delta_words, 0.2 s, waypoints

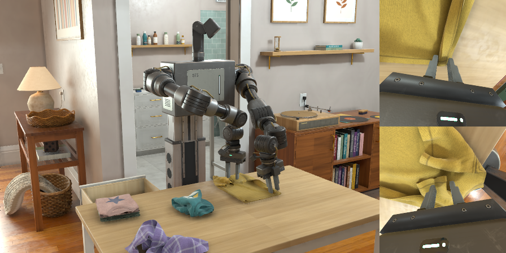R 193 615 1783, 0 100 0, -86 0 50, 34. L 351 617 1615, 20 97 11, 87 -23 44, 24. Base. Camera 1445, 0 21 98, 100 1 0

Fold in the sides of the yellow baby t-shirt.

R left 2 away 1 tipaway 0 L left 1 up 1 near 1 tipnear 1 tipleft 1 B500500500
